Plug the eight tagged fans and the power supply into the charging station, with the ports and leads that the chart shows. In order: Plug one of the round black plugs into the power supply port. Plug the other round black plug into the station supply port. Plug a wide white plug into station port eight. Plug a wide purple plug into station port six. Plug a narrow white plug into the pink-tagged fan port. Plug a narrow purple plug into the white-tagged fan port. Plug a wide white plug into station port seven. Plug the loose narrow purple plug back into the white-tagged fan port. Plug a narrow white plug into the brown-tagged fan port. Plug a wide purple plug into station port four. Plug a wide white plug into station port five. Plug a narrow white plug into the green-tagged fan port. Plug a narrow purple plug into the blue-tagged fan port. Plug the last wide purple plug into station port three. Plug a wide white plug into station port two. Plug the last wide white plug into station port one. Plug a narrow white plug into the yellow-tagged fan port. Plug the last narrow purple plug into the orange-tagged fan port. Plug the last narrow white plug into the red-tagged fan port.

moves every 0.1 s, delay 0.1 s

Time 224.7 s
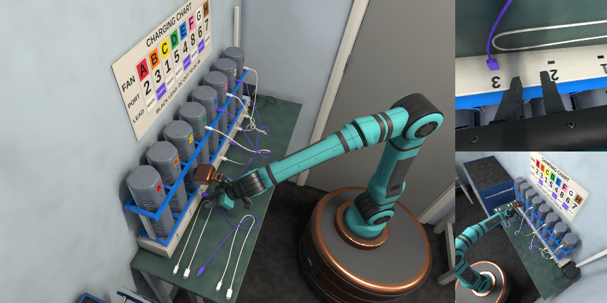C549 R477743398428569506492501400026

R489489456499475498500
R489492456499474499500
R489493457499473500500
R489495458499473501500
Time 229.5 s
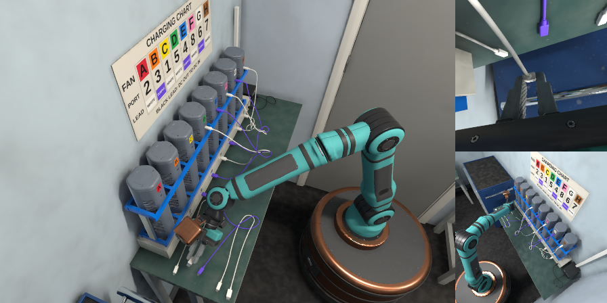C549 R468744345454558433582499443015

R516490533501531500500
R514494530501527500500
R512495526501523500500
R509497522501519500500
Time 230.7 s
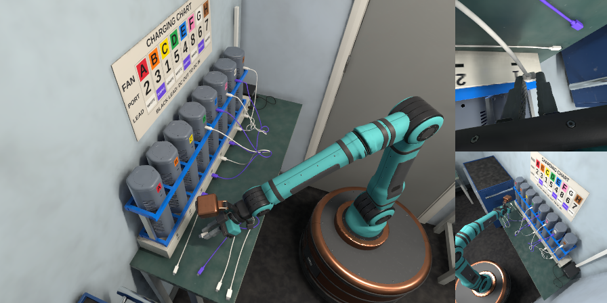C549 R477741366422558478527500404015

R505503515500513500500
R505504517501516500500
R505509522501520500500
R506514527501526500500
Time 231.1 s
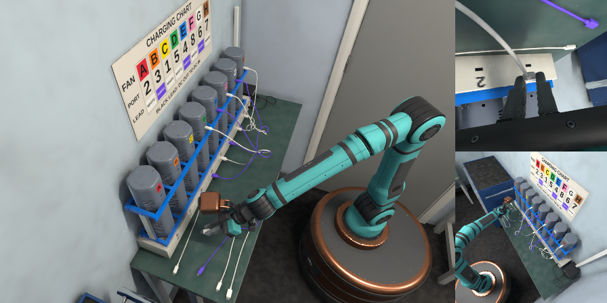C549 R478742371420559490512499401015

R504518531500529501500
R501520533500530501500
R491519532500526501500
R480515529501519500500
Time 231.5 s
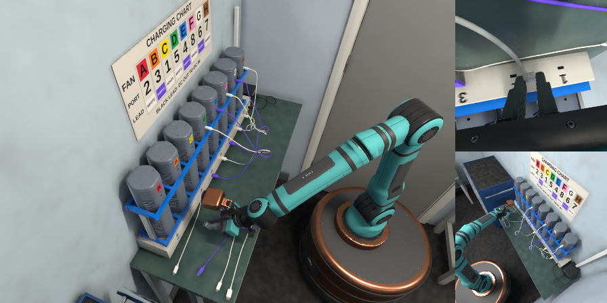C549 R479749381420558516480499402015

R475510522501511499500
R477505515
R486501508
R493499503500500501500
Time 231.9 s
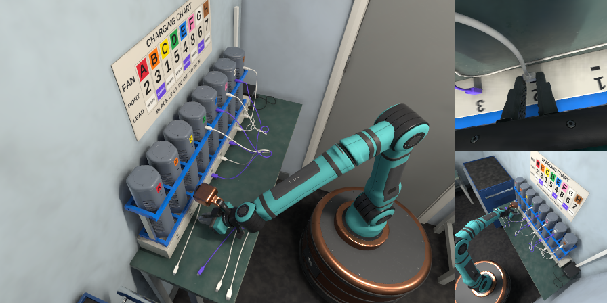C549 R471753389425559530463500407015

hold
R501498501
hold
hold
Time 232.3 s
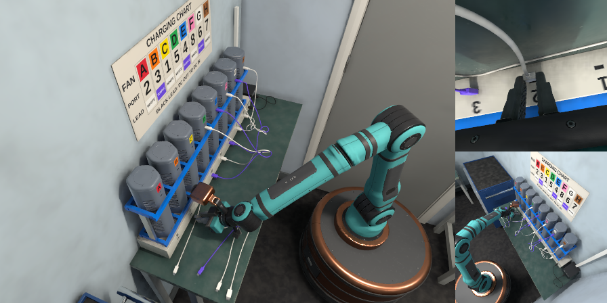C549 R470753390424558530463500407015

hold
R500498500
R498498501
R497498502500500501500
R495498503
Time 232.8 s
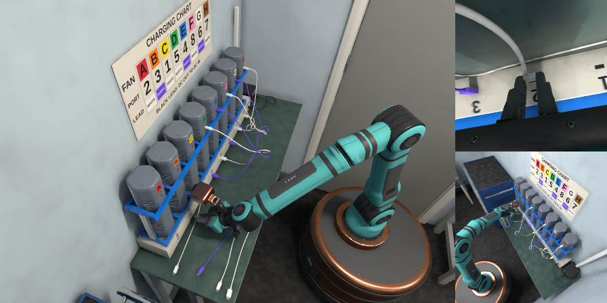C549 R469753390424558530463500407015

R495498503501500502500
R495498503
R495499503
R495498503
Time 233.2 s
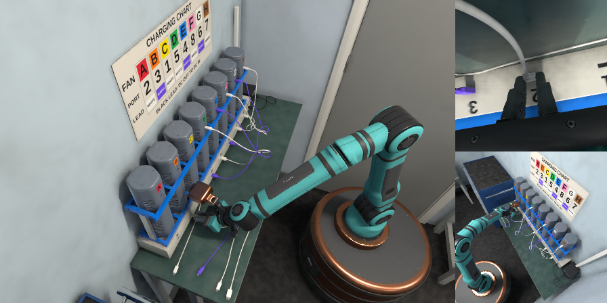C549 R467753391424557530463500407015

R494498502
R494498502
R494498502
R494498503
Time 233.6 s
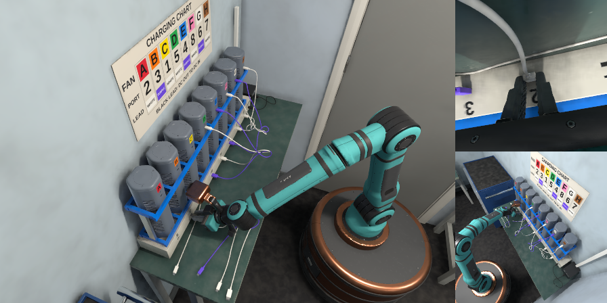C549 R465753392424557530463500407015

R493498503
R492498504500500501500
R492498504
R501498500
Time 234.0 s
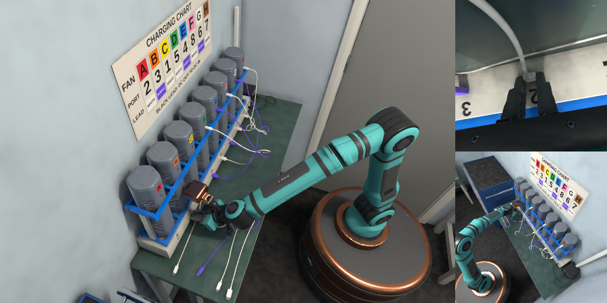C549 R464753392424558530463500407015

hold
hold
R501498501500500500500
hold
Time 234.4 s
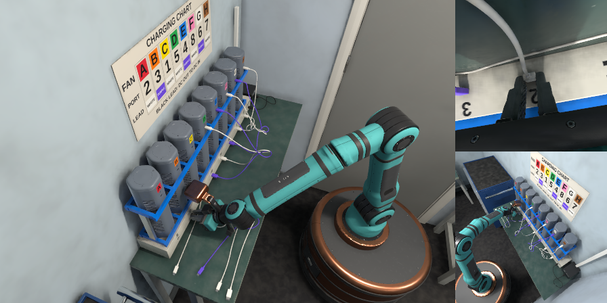C549 R464753392424557530463500407015

hold
R501498501
R502498500
hold
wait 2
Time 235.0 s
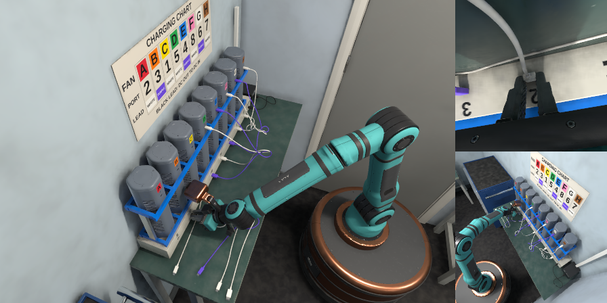C549 R464753392424557530463500407015

R502498500500500500514
R502498500500500500511
hold
hold
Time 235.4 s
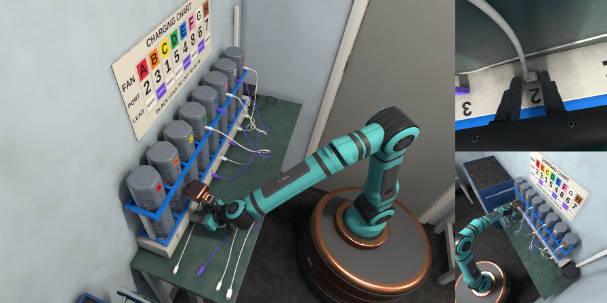C549 R464753392424557530463500407026

R504496499
R510491496500499500500
R517483488499495498500
R522475478498489495500
R523471468498483493500
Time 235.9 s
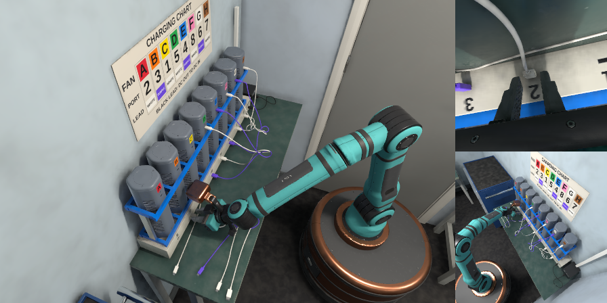C549 R467750390424558528466500406026

R521472462498478491500
R519477459498474491500
R517482459499473492500
R516485459499473494500
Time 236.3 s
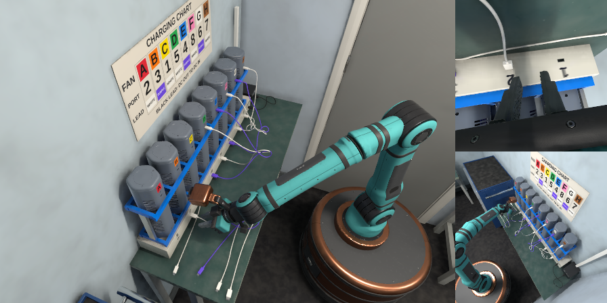C549 R474742378425566510488501401026

R516488460500473496500
R516490461500473497500
R518492462500473498500
R519495462499472499500
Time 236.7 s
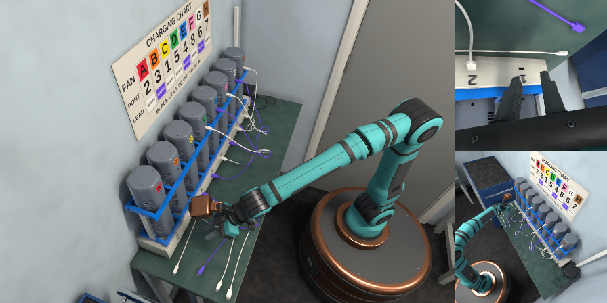C549 R480738362431571484524501403026

R521498462499472500500
R522500463498472501500
R522501463498471502500
R523503464497470502500
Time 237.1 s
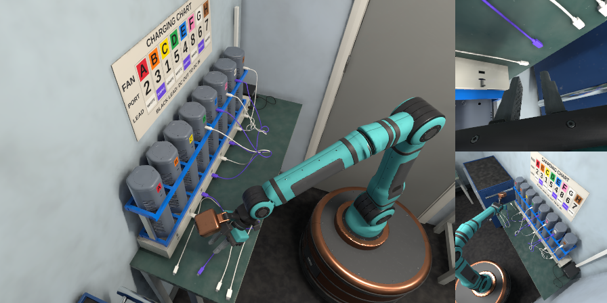C549 R487738349441571462555501417026

R523507465496469503500
R524510467494469503500
R523514469493470503500
R521517472492471503500
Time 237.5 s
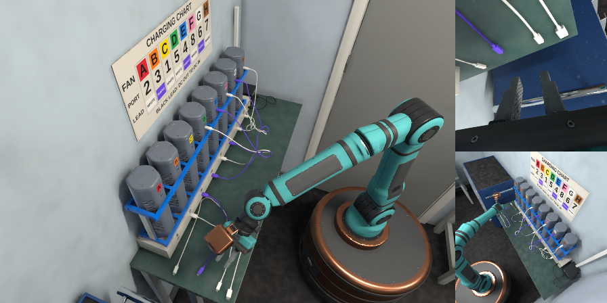C549 R495740337456567440582501442026

R517522475493475503500
R512526480493480502500
R508524486495487501500
R504520491497493500500
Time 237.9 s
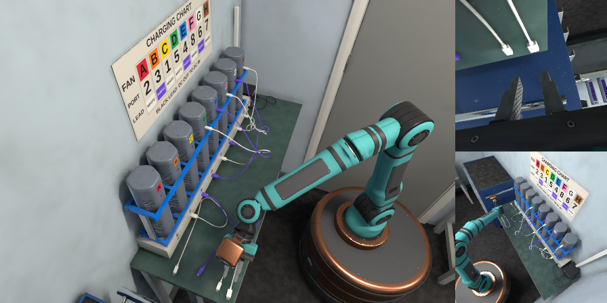C549 R500747329472561426594501465026

R502511496499497500500
hold
R501500500
hold
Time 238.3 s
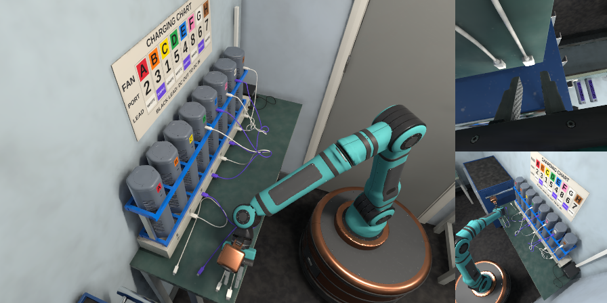C549 R500753326477559422596500471026

hold
R500505496500499500500
R499511492
R498515489
R498514490
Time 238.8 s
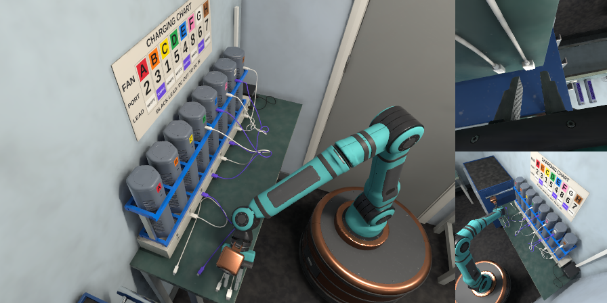C549 R500755325478559422596500472026

R499510492
R499507495
R500503497
hold
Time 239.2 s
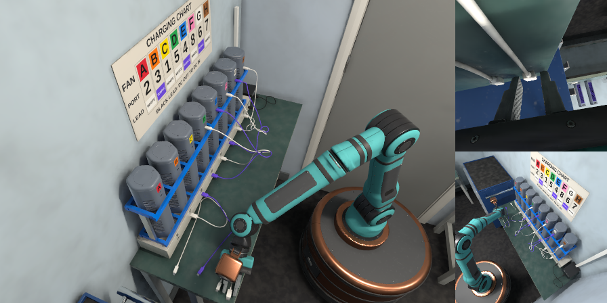C549 R499760322478559422596500472026

hold
R501499500500500500496
hold
R501499500500500500475
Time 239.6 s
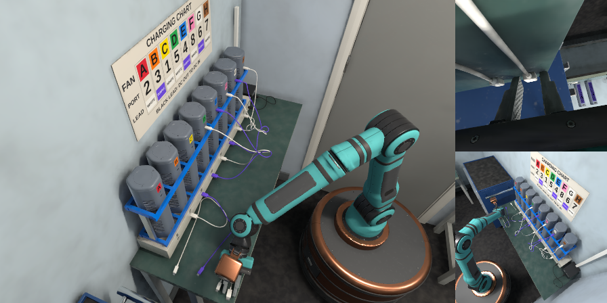C549 R499760322478559422596500472022

hold
hold
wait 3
R501490500
R499481502501502500500
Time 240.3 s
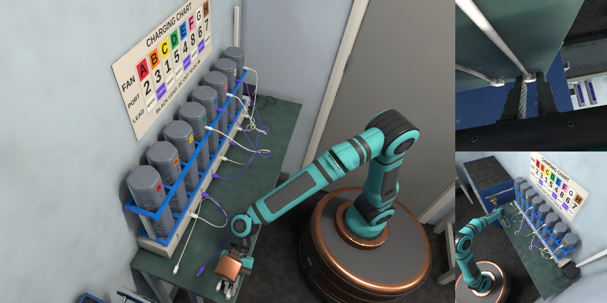C549 R499760322478559422596500472015

R494469505503509499500
R488464510506516498500
R482465514508522497500
R478470519508527497500
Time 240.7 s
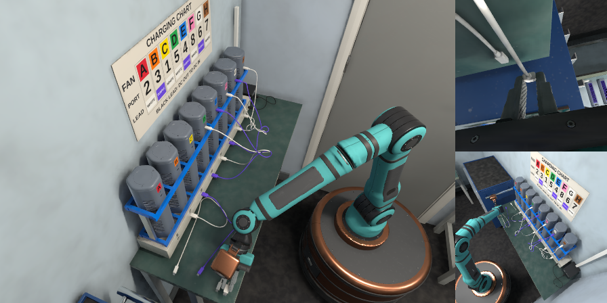C549 R496750324470563428592499461015

R476476522507529497500
R476482524506530497500
R477486524505529497500
R478490524504529498500
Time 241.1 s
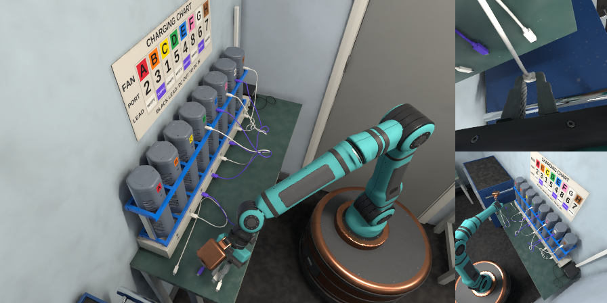C549 R487743331452570447573499432015

R479493525502528499500
R479495526501528500500
R480498526501527500500
R482501526501527501500
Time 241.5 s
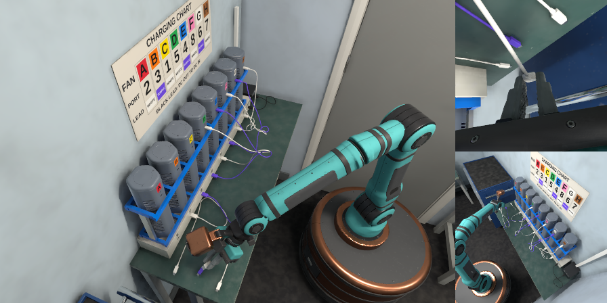C549 R480740340439572467546499411015

R483504526500528502500
R484506527500528503500
R485510528500529504500
R485513529501529506500
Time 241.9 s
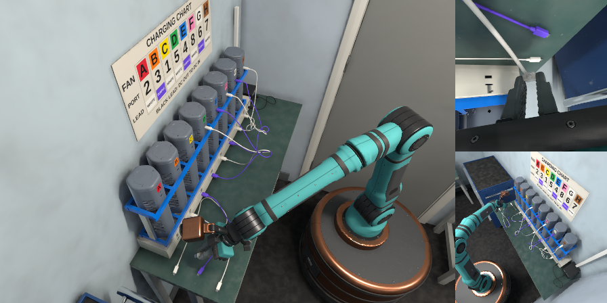C549 R473742349431571489515499401015

R486517528501529507500
R485519527502528509500
R484519525503525509500
R481518523503521509500
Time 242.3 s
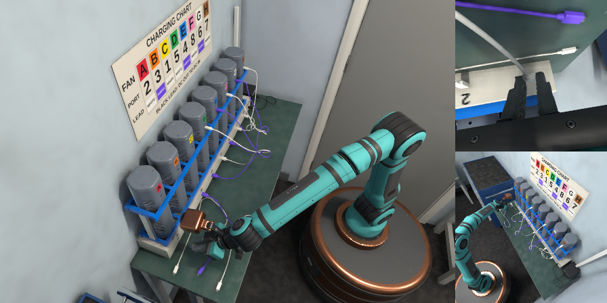C549 R467749360425564517477499403015

R481513519503515506500
R482509514502509504500
R488503508
hold
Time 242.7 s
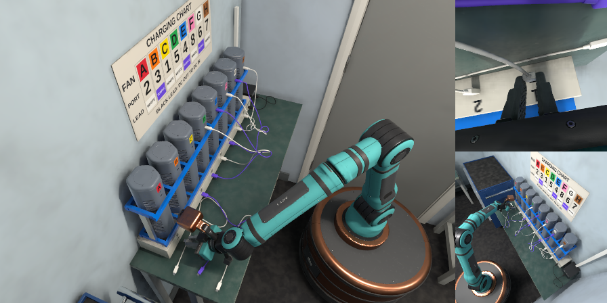C549 R461753365425559529464500407015

hold
hold
hold
R499499501
R497499502
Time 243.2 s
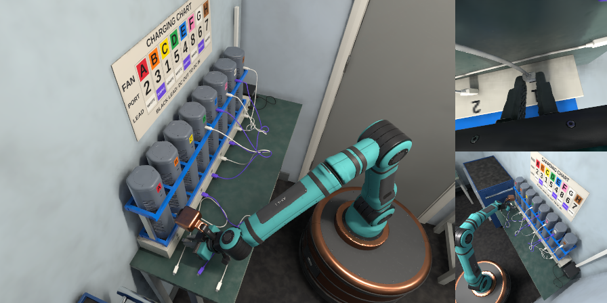C549 R460753366425559530464500407015

R495499503
R495499503500501500500
R495499503
R495498503
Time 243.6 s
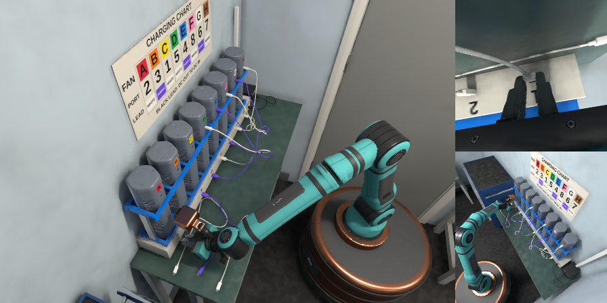C549 R458754366425559530463500407015

R495498503
R494497503
R494498503
R494498503
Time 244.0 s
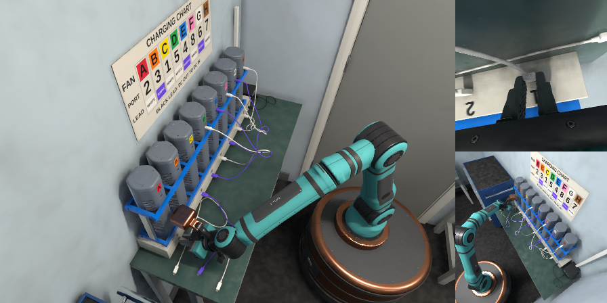C549 R456753367425559530463500407015

R494499504
R493499504
R492499504
R492499504
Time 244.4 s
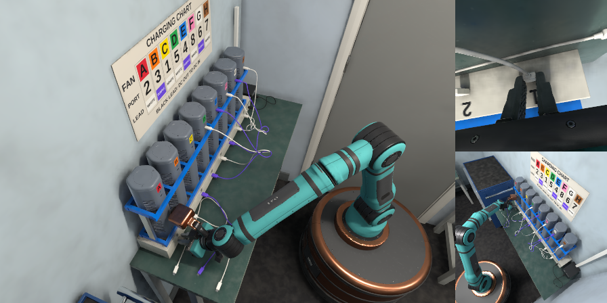C549 R454753368425559530463500407015

R501498500
hold
hold
hold
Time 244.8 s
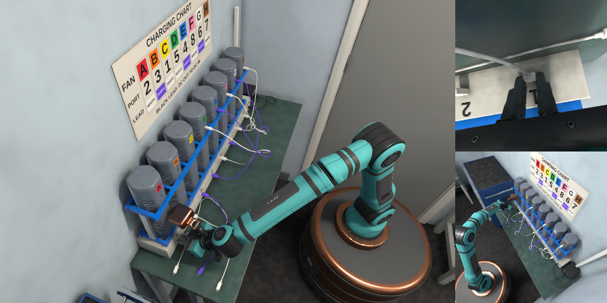C549 R454753368425559530463500407015

hold
hold
R501499501
R502499501
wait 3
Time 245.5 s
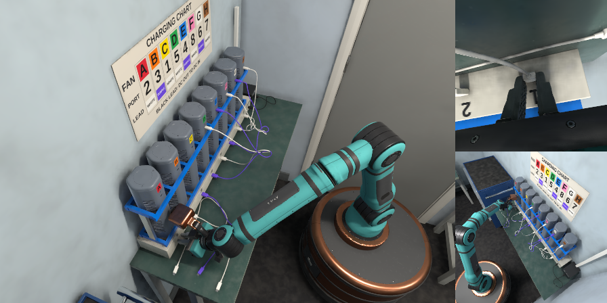C549 R454753368425559530463500407015

R502499500500500500514
R502499500500500500507
hold
R502498500
R505495499
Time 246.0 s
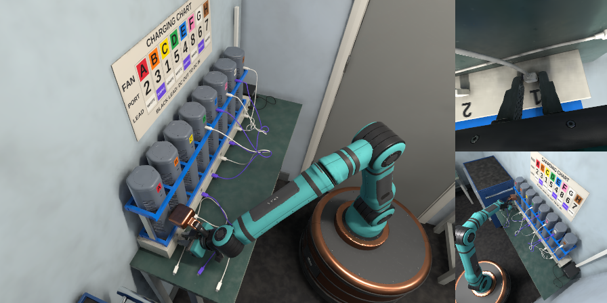C549 R454754368425559530463500407022

R510490496500499499500
R517481491499495497500
R522472485498488495500
R523468480498481492500
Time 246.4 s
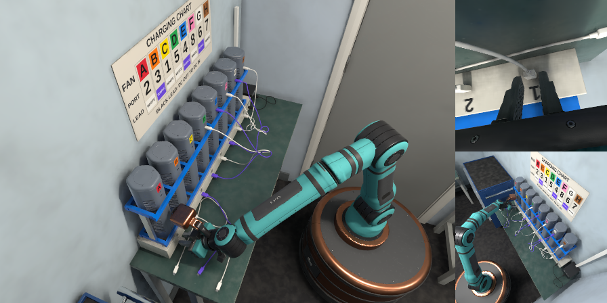C549 R457751366425560529465500406022

R522469477498475491500
R520474475499472491500
R519479475499471492500
R519483475499471493500
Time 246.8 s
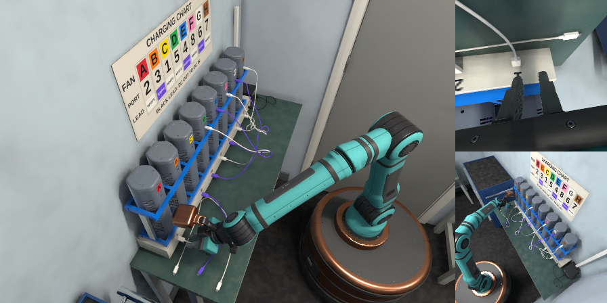C549 R465740358427569504495501400022

R520488476499471495500
R521491477500471497500
R523494478500471498500
R524497478500470499500
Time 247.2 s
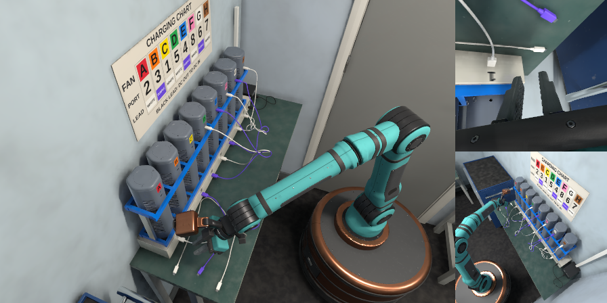C549 R471737350434573483526501403022

R525500478499470500500
R527503479498470501500
R528506480497470502500
R528510481496470502500
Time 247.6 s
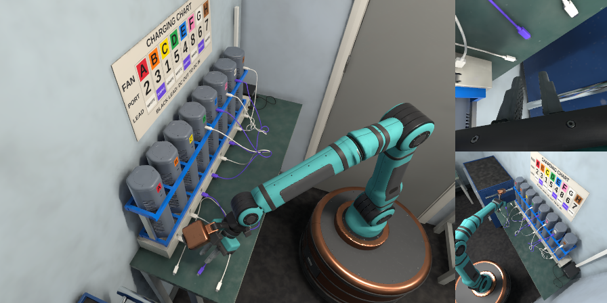C549 R480737342444573461558501419022

R527516483495470503500
R524521484494471503500
R519526485494475503500
R514529487495481502500
